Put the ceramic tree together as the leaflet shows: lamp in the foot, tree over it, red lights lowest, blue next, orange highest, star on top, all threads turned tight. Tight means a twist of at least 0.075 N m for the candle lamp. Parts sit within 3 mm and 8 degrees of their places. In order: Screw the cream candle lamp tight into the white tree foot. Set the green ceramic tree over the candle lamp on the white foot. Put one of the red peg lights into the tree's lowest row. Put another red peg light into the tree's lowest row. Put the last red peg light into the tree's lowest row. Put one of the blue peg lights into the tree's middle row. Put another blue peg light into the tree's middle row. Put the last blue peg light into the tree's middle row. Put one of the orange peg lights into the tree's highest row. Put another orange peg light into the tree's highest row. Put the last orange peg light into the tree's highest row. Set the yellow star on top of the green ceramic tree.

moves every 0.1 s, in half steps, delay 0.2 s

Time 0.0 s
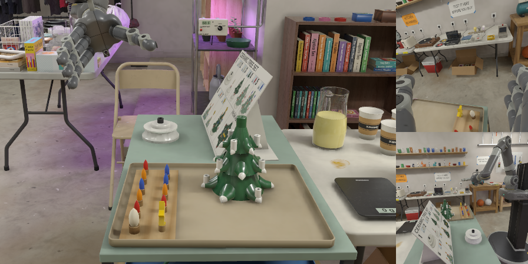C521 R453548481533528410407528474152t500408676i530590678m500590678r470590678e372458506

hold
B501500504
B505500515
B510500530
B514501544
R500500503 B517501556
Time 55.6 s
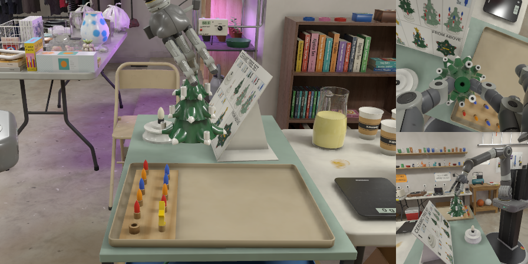C521 R495565546544589512533496406019t500478675i530595676m500520678r470595676e372479512

R461466583500504500500
R462466586500504500500
R461472587500504500500
R461474587500504500500
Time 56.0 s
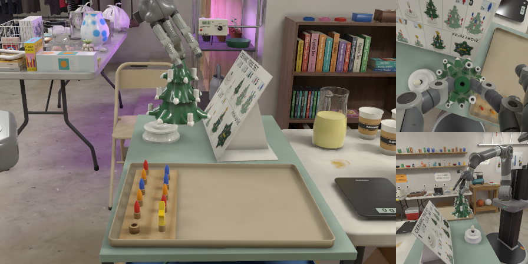C521 R486558564544589510530495405019t500478675i530595676m500520678r470595676e369479513

R462478586502504501500
R464484582502504501500
R467496575500504500500
R470506564
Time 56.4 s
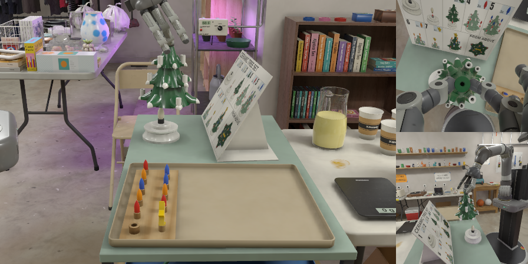C521 R477553583544589508526496404018t500478675i530595676m500520678r470595676e370479517

R477516550500502500500
R483522535
R489526519
R494522508
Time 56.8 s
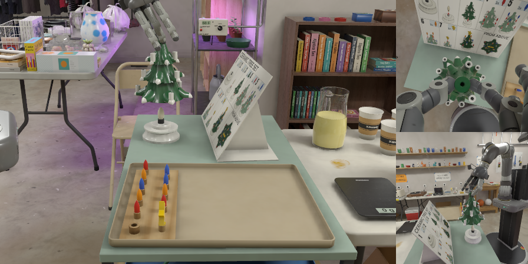C521 R471554598545589507524495403018t500478675i530595676m500520678r470595676e372481523

R498514503
hold
hold
hold
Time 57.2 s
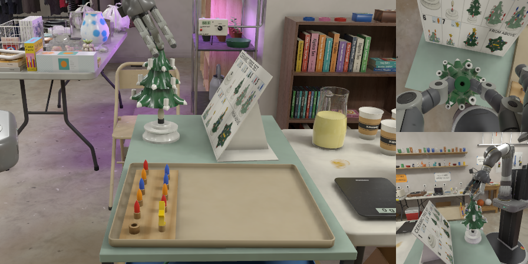C521 R470560601544589507524496403018t500478675i530595676m500520678r470595676e373481525

hold
hold
R497508498
R497524498500502503500
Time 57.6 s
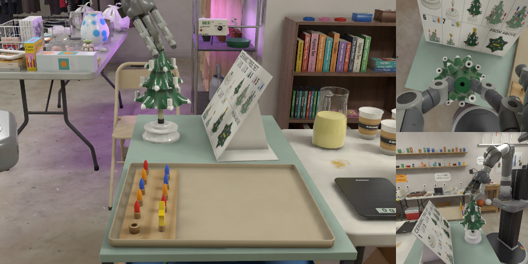C521 R470560601544589507524496403018t500478675i530595676m500520678r470595676e373481525

R498538499
R498546499499500502500
R497548498
R498544499
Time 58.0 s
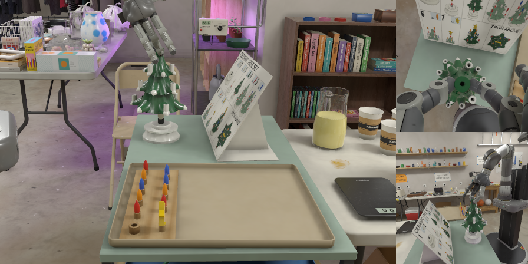C521 R470566601543590507523496403018t500478675i530595676m500520678r470595676e373481526

R498534499
R498524499
R498516499
R498514499
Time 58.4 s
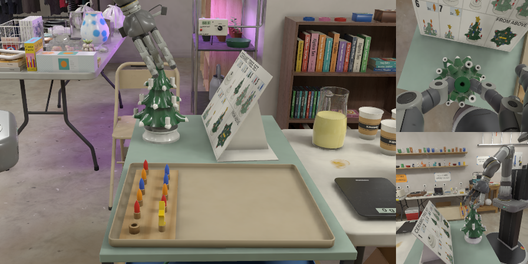C521 R469576601543590506523496403018t500478675i530595676m500520678r470595676e375482529

R498518499
R500522500
R503522500
hold
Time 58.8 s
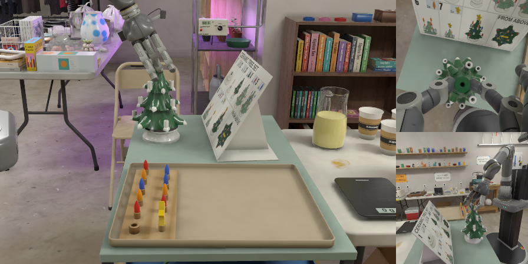C521 R469578601544590507523496403018t500478675i530595676m500520677r470595676e375482529

R504520498
hold
R504518498
R504510498
R504502498
R503494500
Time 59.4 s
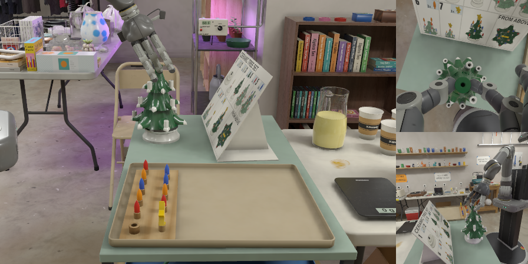C521 R469579601544590507524496403018t500479674i530595676m500521677r470595676e375482529

R503490500
R501490498
hold
hold
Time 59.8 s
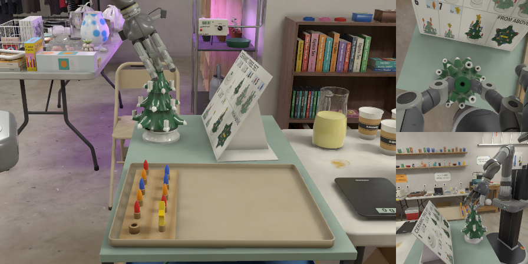C521 R469578601543590506523496403018t500478675i530595676m500520677r470595676e375482529

hold
R500496503
R499496504
R499498504
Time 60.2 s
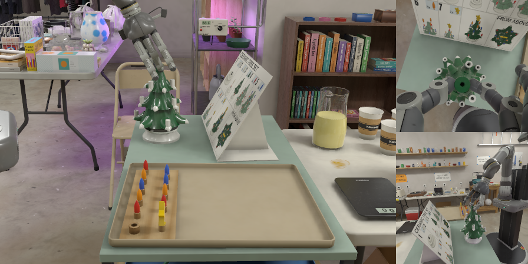C521 R469577601543590506523496403018t500478675i530595676m500520677r470595676e375482529

R499502502
R498506499
R498508499
R498508499
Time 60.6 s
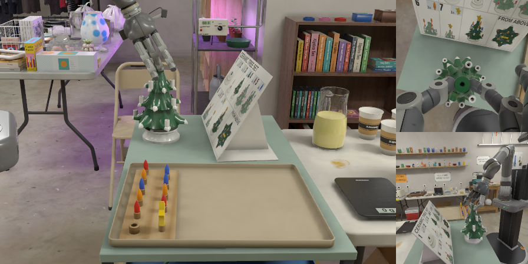C521 R469578602543590506523496403018t500478675i530595676m500520677r470595676e376483530

R498508499
R498506499
R500506500
hold
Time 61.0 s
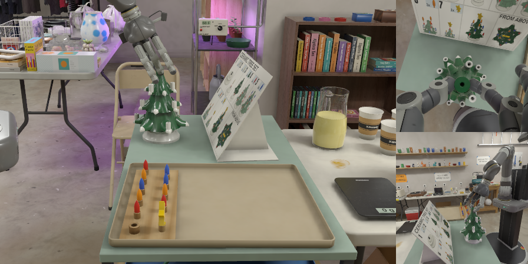C521 R469580602543590506523496403018t500478675i530595676m500520677r470595676e376483530

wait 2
Rt500506498m500491497
Rt500499500m500499500
Rt500498500m500501500
Rt500497500m500502500
Rt500496500m500503500
R500496500t500494500i500508496m500505499r500508496
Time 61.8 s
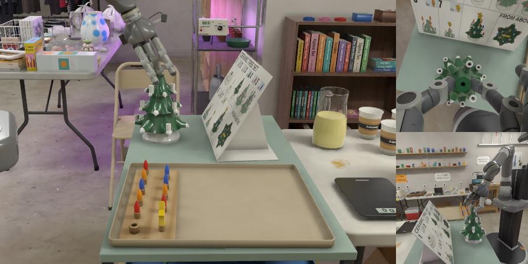C521 R470581601543590506523496403021t500478675i530595676m500522678r470595676e376483530

R500482500t500494500i500517491m500505499r500517491
R500464497i500521487m500505500r500523486
R500450486500502500500t500497501i500519487m500502501r500519487
R500450468499508502500i500513490r500512491
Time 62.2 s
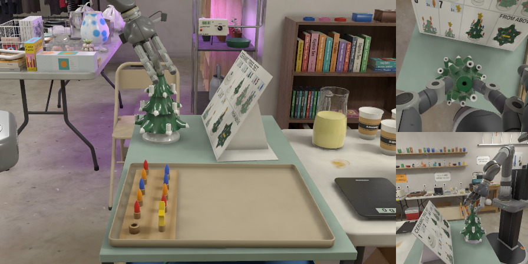C521 R469580602543590506523496403030t500473675i530598675m500526678r470598675e376483530

R499476438499516502500i500509492r500508493
R499508414499522502500i500506495
R499528404500524500500r500503497
R497534403500524500500
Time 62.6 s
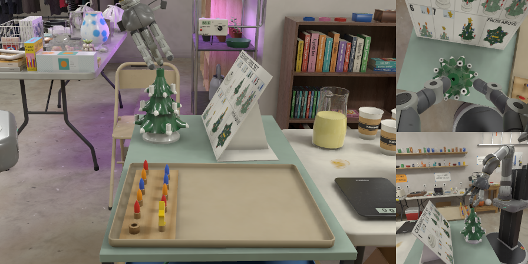C521 R469571594543590503517496402037t500469676i530621660m500529678r470621660e373481524

R497536403499524502500
R497536403499524502500r500501499
R497536403499524502500
R498536406499524502500
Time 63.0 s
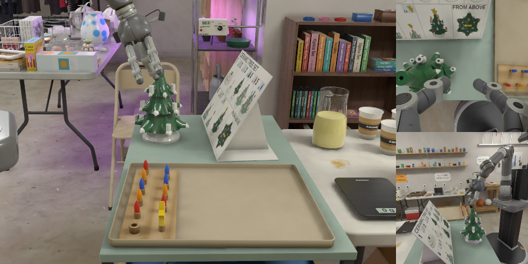C521 R469577575543590497501496400037t500469676i530625657m500529678r470624657e369479516

R499536404498524503500
R499536404499524502500
R497536403499524502500
R497536403499524502500
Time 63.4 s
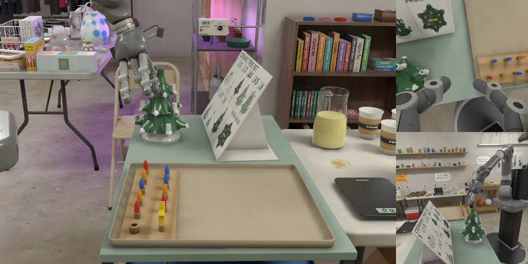C521 R469586551540591488481496402037t500469676i530625657m500529678r470625657e367479511

R499536404499524502500
R498534406497524500500
R496534404497524500500
R497536403499524502500
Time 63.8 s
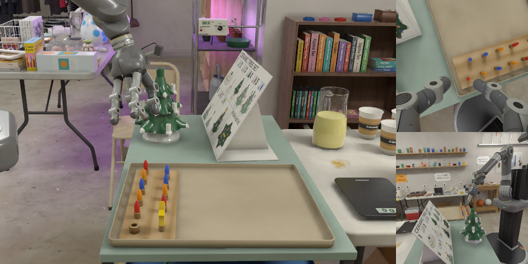C521 R468594529536591481463495407037t500469676i530625657m500529678r470625657e367479509

R499536404500524500500
R499536404500524500500
R499534404499524502500
R499536404499524502500
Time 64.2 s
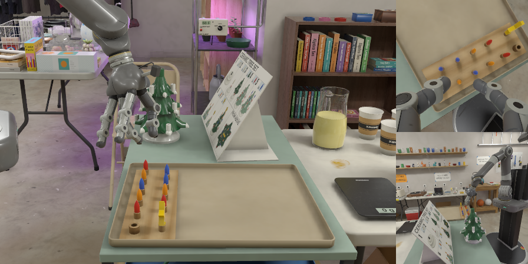C521 R468602507531592475447495416037t500469676i530625657m500529678r470625657e369479509

R499536404498522499500
R498534408498522499500e545510519
R499530421499520502500
R500528437499516502500
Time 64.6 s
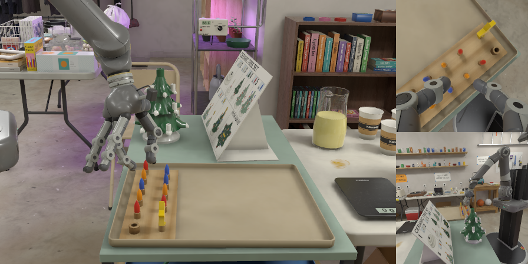C521 R468610488526592470434494425037t500469676i530625657m500529678r470625657e378480512

R499526453498510499500
R499522470498506499500
R499514487500504500500
hold
